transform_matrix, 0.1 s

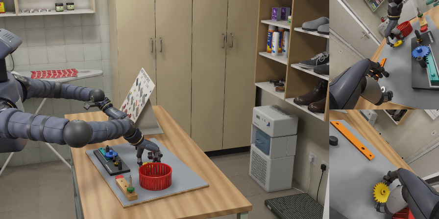R 629 -110 32, 0 0 -100, 94 34 0, 51, tips 15 13 124, 24 79 125, 6 79 125, -10 41 58, -21 40 53. L 536 143 78, 18 -18 -97, -69 68 -26, 45, tips 15 -17 124, 21 -77 126, 4 -77 125, -12 -78 122, -27 -80 109. Base. Camera 399 -1708 828, 18 93 -32, 98 -19 -1
right matrix: -0.341 0.940 -0.003 0.629 0.940 0.341 0.001 -0.110 0.002 -0.003 -1.000 0.032; gripper: 0.051; thumb: 0.015 0.013 0.124; index: 0.024 0.079 0.125; middle: 0.006 0.079 0.125; ring: -0.010 0.041 0.058; little: -0.021 0.040 0.053
left matrix: -0.704 -0.687 0.180 0.536 -0.710 0.681 -0.182 0.143 0.002 -0.256 -0.967 0.078; gripper: 0.045; thumb: 0.015 -0.017 0.124; index: 0.021 -0.077 0.126; middle: 0.004 -0.077 0.125; ring: -0.012 -0.078 0.122; little: -0.027 -0.080 0.109
base: 0.000 0.000 0.000

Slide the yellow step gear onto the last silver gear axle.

right matrix: -0.317 0.949 -0.003 0.608 0.949 0.317 0.001 -0.099 0.002 -0.003 -1.000 0.044; gripper: 0.036; thumb: 0.016 0.028 0.123; index: 0.023 0.071 0.124; middle: 0.006 0.072 0.124; ring: -0.010 0.042 0.056; little: -0.021 0.041 0.051
left matrix: -0.704 -0.686 0.181 0.536 -0.710 0.681 -0.182 0.143 0.002 -0.256 -0.967 0.078; thumb: 0.015 -0.016 0.124
